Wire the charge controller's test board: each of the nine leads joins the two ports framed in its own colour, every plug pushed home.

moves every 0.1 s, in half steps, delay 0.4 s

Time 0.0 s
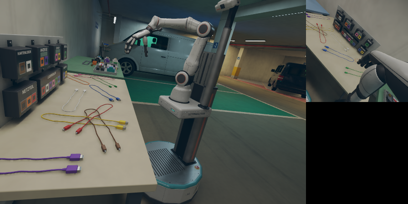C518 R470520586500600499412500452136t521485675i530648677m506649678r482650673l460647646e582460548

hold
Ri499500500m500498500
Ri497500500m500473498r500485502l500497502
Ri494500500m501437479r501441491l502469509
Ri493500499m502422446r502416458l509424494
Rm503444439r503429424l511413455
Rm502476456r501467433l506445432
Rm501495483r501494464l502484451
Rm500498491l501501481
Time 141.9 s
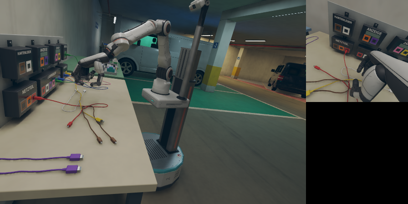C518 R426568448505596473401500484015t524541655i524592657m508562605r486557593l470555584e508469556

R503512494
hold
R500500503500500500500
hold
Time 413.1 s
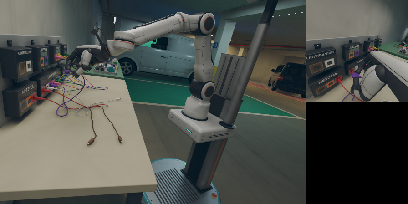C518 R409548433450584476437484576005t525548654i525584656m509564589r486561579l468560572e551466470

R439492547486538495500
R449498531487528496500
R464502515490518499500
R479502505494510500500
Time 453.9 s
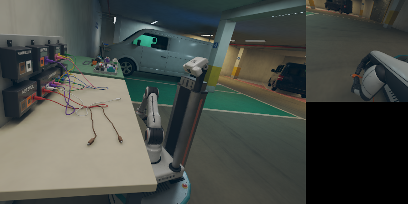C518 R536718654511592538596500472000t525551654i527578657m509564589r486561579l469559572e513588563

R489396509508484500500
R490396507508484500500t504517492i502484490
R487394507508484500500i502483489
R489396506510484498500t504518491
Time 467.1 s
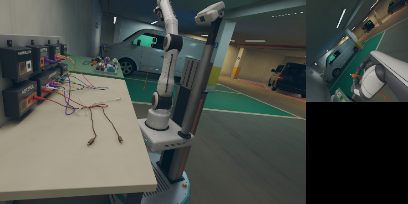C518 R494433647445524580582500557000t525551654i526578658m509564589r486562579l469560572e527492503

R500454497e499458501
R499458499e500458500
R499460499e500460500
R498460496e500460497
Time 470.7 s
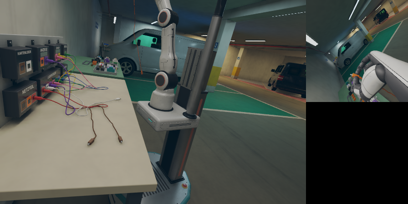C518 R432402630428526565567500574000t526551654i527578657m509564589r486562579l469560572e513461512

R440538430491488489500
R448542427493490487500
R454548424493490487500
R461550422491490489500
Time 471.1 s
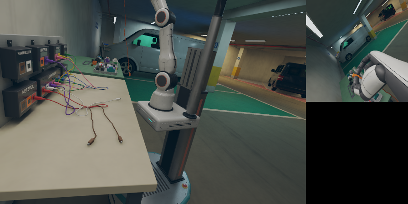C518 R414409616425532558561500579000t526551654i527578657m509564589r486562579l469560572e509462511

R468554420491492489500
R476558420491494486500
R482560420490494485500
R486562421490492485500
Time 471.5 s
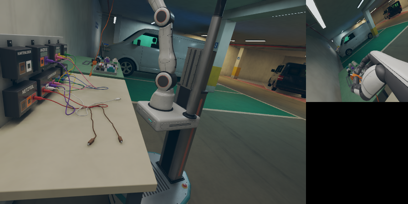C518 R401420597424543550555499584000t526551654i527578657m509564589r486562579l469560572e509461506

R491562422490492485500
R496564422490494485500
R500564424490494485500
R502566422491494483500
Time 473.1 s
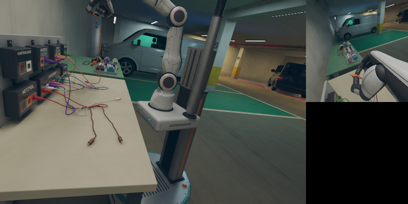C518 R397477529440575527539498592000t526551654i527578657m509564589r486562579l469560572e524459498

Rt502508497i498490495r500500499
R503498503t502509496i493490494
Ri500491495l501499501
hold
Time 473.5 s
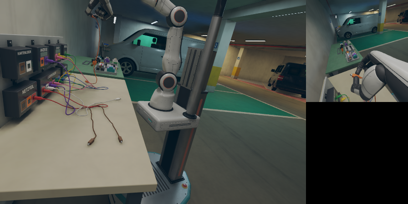C518 R397479527441576526539499592000t526551654i534577657m509564589r486561579l469560572e524459498

hold
hold
R503528467498496496500
R505558433498494493500
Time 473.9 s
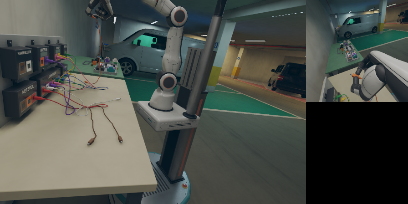C518 R397479528441576526538499592000t526550655i526578657m509564588r486561578l468560571e524459498

R506568421500492492500i501491495m500500501
R509566420498492490500t502511495i501489494r500500501
R510566422497490492500t502513494i502487493
R512566420497490492500t503515493i503486492
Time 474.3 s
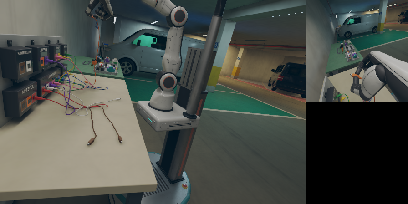C518 R397481525441577524537499593000t526550655i527578658m509564588r486561579l468559572e524459498

R515566420498490490500t502517492i503484491
R516564422500490492500t503519491i503482489
R520564420500490494500t503520490i503481488
R523562420500490494500i504482489
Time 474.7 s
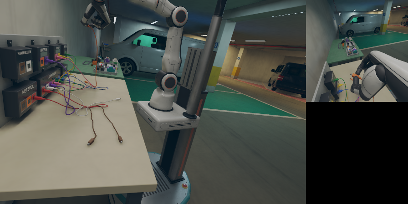C518 R399496507445581521532497595000t526550654i526578657m509564589r486561579l469559572e524459497

R526560420500490494500
R529560420498490496500
R531560420498488496500
R534558420500488494500
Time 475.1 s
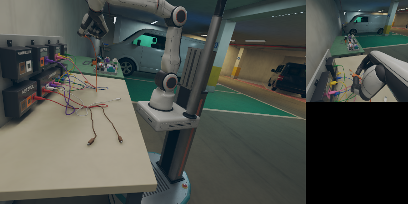C518 R403511489448583518525495597000t526550655i526578657m509564589r486561579l469559572e522459495

R534558420501488496500
R534556420501488499500
R533556421501488499500
R531556420501486496500
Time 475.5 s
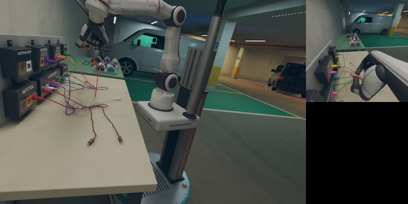C518 R409524471448584515518493598000t526551655i526578657m509564589r486561579l469559572e520459492

R527560419501486496500
R524560419503486497500
R516560419503484497500
R506562418503484497500
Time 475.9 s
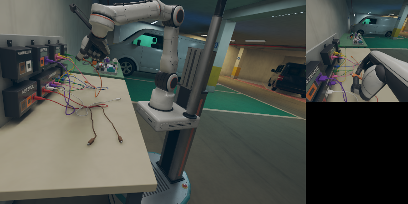C518 R416537453448584514510490599000t526551655i526578657m509564589r486561579l469559572e517460486

R492564421503484497500
R475566424503484497500
R458564433501484496500
R442558442501484496500
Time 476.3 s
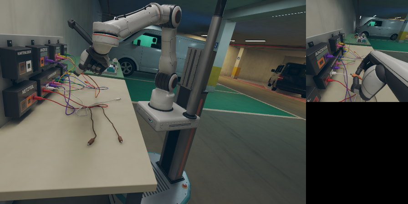C518 R421551435448585512500486599000t526551655i526578657m509564589r486561579l469559572e512464474

R429554450501484496500
R425550457501486496500
R435540469500488497500
R450528480499492499500
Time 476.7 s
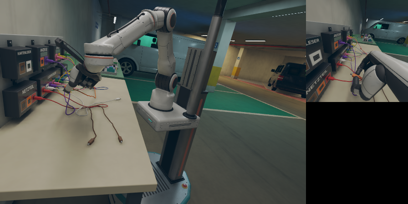C518 R415567417449586509487482598000t526551655i526578657m509564589r486561579l469559572e502474456

R470512491499494499500
R484504496
R494498500
Rt502516492i503485491r499500499
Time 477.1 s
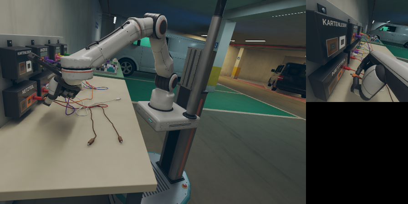C518 R402577408452587507479480596000t526551655i526578657m509564589r486561579l469559572e495482449

Rt501511495i502489494m500500499r499501498l500501499
R500498503t501509496i502491495
Rr500500499l501500500
Rr500500501
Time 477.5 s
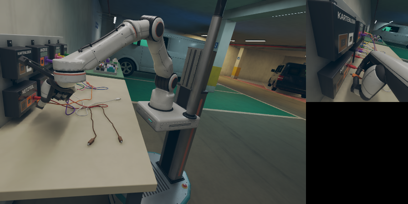C518 R398579406452588506477481595000t526551655i526578657m509564589r486561579l469559572e493484448

hold
hold
hold
hold
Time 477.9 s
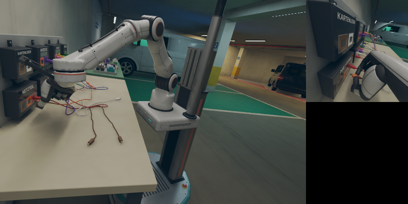C518 R398579406452588506477481595000t526550655i526578658m509564588r485562578l468560571e493484448

hold
R502498504
hold
R500498503
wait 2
R494500503499502501500
R490502502499504504500
R486504500499506504500
R487504499499506504500
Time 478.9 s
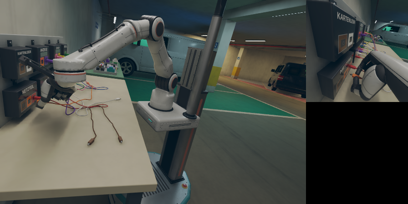C518 R397579407452588506477481595000t526550655i526578658m509564588r486562579l469560572e493484448

R489500500
R489498500
R490498502
R492498500
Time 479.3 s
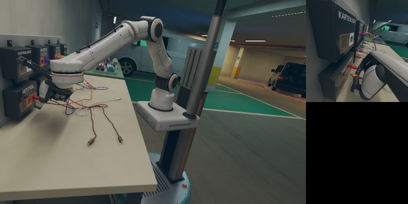C518 R395580406450587506480481596000t526550655i526578658m509564588r486562579l469560572e491485447

R492496500
R492498500
Rt502511495i502489494m500500501
Rt503513494i502487493
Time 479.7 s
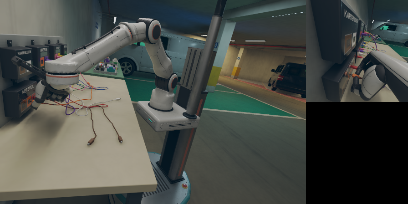C518 R393580406450586507481481596000t526550654i526578658m509564588r486562579l469560572e490488446

Rt503515493i503485491
Rt503517492i503484490
Rt504518491i504482489
Rt503519490i503481488
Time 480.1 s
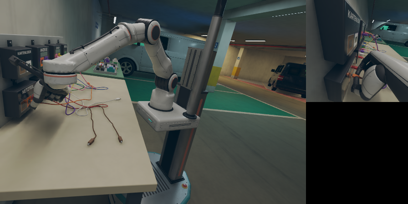C518 R392580406450586507481481596000t525551654i526578657m509564588r486562579l469560572e489488445

hold
hold
R496496502500502500500t505527485i506474482m500500501r500499500l501500501
R494496500500504500500t506531482i507471479
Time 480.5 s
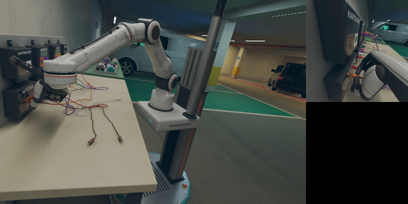C518 R392580406449586507481481596000t525551654i526578657m509564589r486562579l469560572e489488445

R491498497500504500500t506532481i507470478
R489498498500504500500
R486498498i507469478
R484498496499502501500
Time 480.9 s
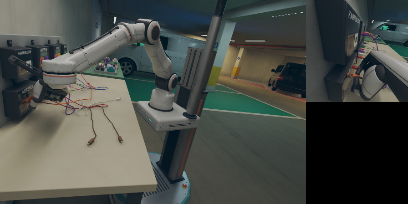C518 R391580406450586508483481597000t525551654i526578657m509564589r486561579l469560572e489489445

R487500496500504500500
R486500495500504500500
R486500495t505531482i507468477m500500499
hold
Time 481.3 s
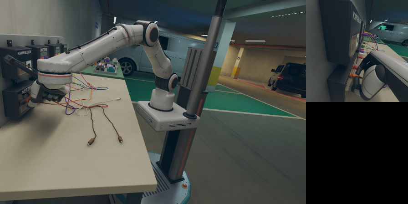C518 R390580405450586509486481597000t524551654i526579658m509564589r486561580l469560572e487491444

hold
hold
R494498500
R500496503t505523488i506475483
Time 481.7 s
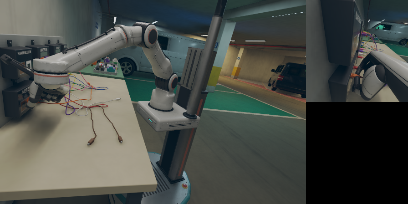C518 R390580405450586511488481597000t523553653i526579658m509564589r486561580l469560572e487493443

Rt502508496i502491495
Rt500499500i500501500l500500501
Rl500500501
Rt500498500i499502500l501500500
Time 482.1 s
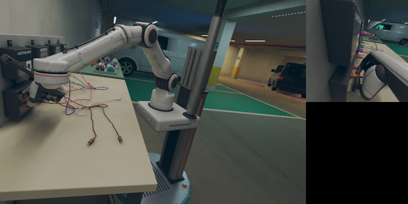C518 R390580405450586510488481597000t523553653i526579658m509564589r486561580l469560572e487492443

Rt501498500i500502500l501500500
Rt501494500i500506499m500499503r500499502l501499501
Rt501492500i499509498m500499508r500498506l500499502
Rt501495501i499506499m500499508r500498505l501496505
Rt501500501i500501499m500500509r500498509l501497508
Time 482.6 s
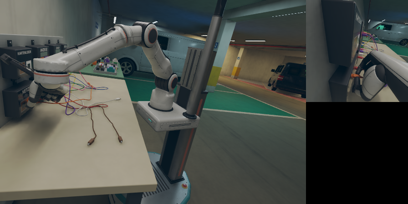C518 R389580405450586510488481597001t522550654i525582659m509564589r486561580l469560573e487492443

R503496503m500500508
R511494505497494503500m500500503r500499506l501500505
R521490506494488503500i500499500m500500503r500500503
R526492508493486504500m500500502r500500503l501500503
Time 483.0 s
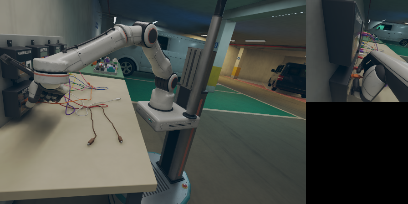C518 R390580405450586510487481597011t523544654i525589657m509563595r486559584l469558575e487492443

R524496509493488504500
R514500508m500500502
Rm500499502
hold
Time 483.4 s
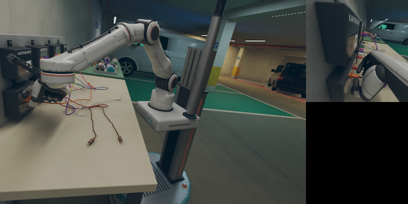C518 R392579405448585505482483597008t524546655i525588657m509563602r486557592l470556583e491485447

hold
hold
hold
hold
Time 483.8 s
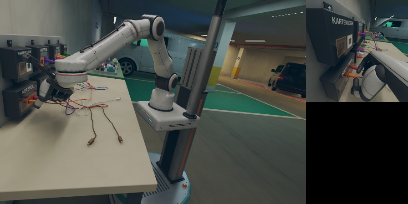C518 R395579406446584501478485596008t524546655i525588657m509562605r486558594l470555585e493483449

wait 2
R507482501
R514466500
R525462499
R535466500500498500500t500498500i499502500
R555472503503484500500
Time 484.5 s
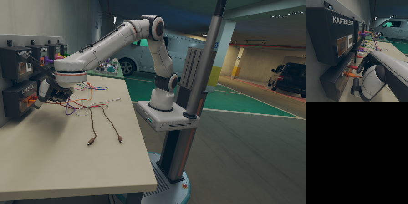C518 R395579406446584501479485597007t524546655i525588657m509562605r486558594l470555585e493482449

R572478505506472500500
R585484500506462500500
R587488489503456500500
R594492479499450499500
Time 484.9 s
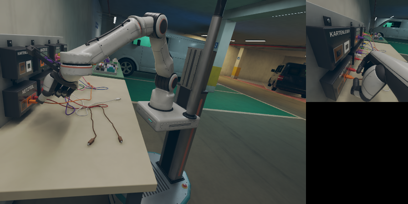C518 R401571405446584500476485596009t524545655i525589657m509562605r486558594l470555585e500476454

R598496471497446497500
R599500467496444496500
R599504462493442496500
R595508457491444495500
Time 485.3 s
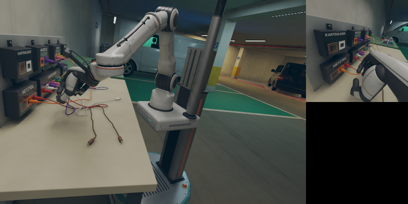C518 R417568403447584488452482586010t524544655i525590657m509562605r486558594l470555585e510468463

R593514453490446490500
R586524452491448486500
R578534455495452485500
R554538471498464487500
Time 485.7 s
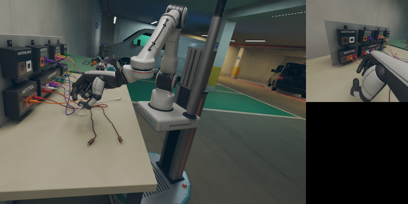C518 R440569394458584465421485559010t524544655i525590657m509562605r486558594l470555585e522461479

R528536488500478489500
R508524497500490492500
R501512499500496494500
R500502500500498497500
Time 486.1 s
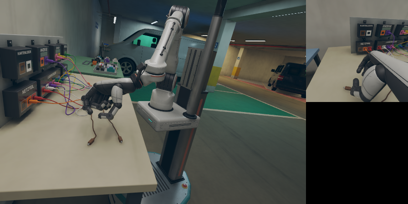C518 R460574383482584449403494525010t524544655i525590657m509562605r486558594l470555585e526459488

R499498501
hold
hold
hold
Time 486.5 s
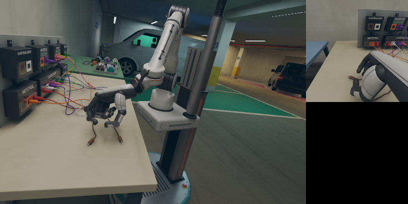C518 R465580381492585448401500515010t524544655i525590657m509562605r486558594l470555585e525459487

hold
hold
R499500501
hold
R499498501
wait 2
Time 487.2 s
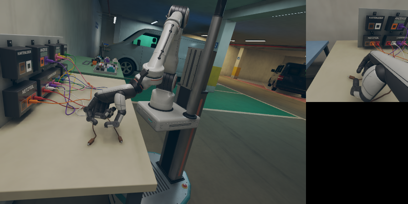C518 R465580381492585447401500514010t524544655i525590657m509562605r486558594l470555585e525459487

R488526489500504500500
R479550475500508500500
R481552477
R488538486
R494528495
R499524499
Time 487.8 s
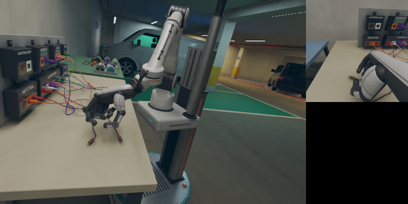C518 R463584379491585448401500516010t524544655i525590657m509562605r486558594l470555585e523461480

R500520503
R500516503
hold
R500506503
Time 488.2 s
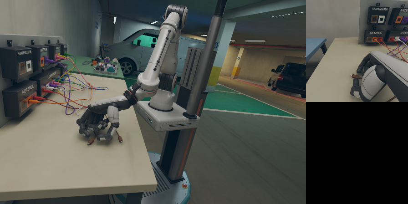C518 R461592376491585448402500518010t524544655i525590657m509562605r486558594l470555585e520463473

Rt500505500i501495500
hold
hold
Rt499503501i500496501
Ri500496501
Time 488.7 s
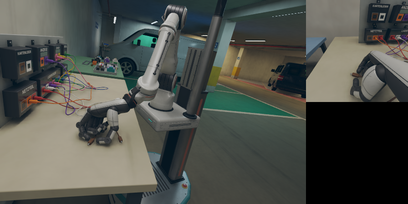C518 R461595376490585448402500518010t525544654i525589656m509562605r486558594l470555585e520464470

Ri500496501
Rt499503500i501495500
Rt499499500i499500500
Rt500506498i501493497m500500498r500500498l500500499
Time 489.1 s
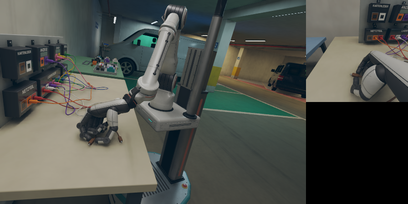C518 R461595376490585448402500518003t526549654i526584656m509562605r486558594l470555585e520464470

Rt500513494i502487493m500500495r500500496l501500496
Rt501519491i504482490r500500496
Rm500500495r500500496l501501496
Rm500500495r500500496l501501496
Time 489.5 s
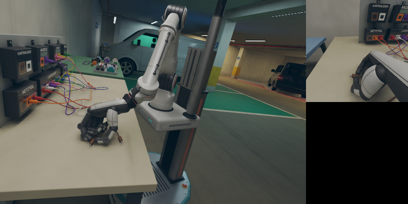C518 R461595376490585448402500518000t526550654i526580657m509562605r486558594l470555585e520464470

Rt501519491r500500496
Rm500500496r500501496l500501497
Rm500500496r500501496l500501497
hold
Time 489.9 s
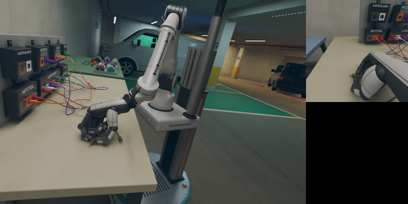C518 R461595376490585448402500518000t526551654i526579656m509562599r486557589l470556580e520464470

Rm500500496r499501496l500501497
hold
R500500503i504482490m500501497r499501497l500501498
R499490501
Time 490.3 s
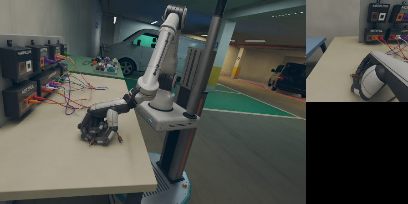C518 R461595376490585448402500518000t526551654i526579656m509562594r486558584l470557576e520464470

R499476501m500502498r500502498l500501499
R499462501t501516492i503484491l500501499
R492454506500506503500t500512495i502489494m500502498r500502498l500501498
R472444515502520513500t500509497i502491496m500501499r500502498
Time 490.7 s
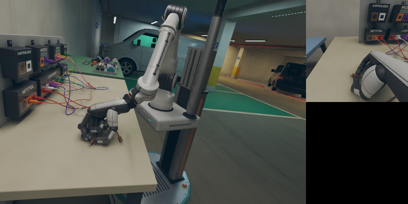C518 R461595376490585448402500518000t526551654i526579656m509562590r486559581l469558573e520464471

R453444524503532520500t500511496i502490495r500501499l501500500
R436460530505538518500t501513494i503488493m500499501
R426476532509542514500t501514493i503486492r499500501
R422484534510546512500t501516492i503484491
